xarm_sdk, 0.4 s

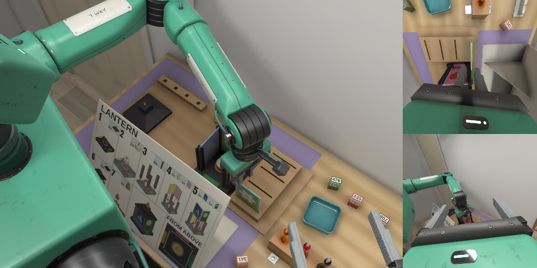R 394 -330 472, 47 88 -7, 88 -47 1, 110. L 442 -76 174, 0 -1 -100, -100 -5 0, 21. Camera 145 -396 1035, 28 47 -84, 82 -57 -5
right.set_servo_cartesian([393.8, -330.1, 472.0, 171.3, -85.9, 70.5])
right.set_gripper_position(850)
left.set_servo_cartesian([442.3, -76.1, 173.6, 179.8, -0.5, -87.0])
left.set_gripper_position(163)

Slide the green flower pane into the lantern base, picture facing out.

right.set_servo_cartesian([393.6, -329.7, 472.1, 170.2, -85.9, 71.7])
left.set_servo_cartesian([441.9, -95.1, 166.3, 179.8, -0.7, -76.6])
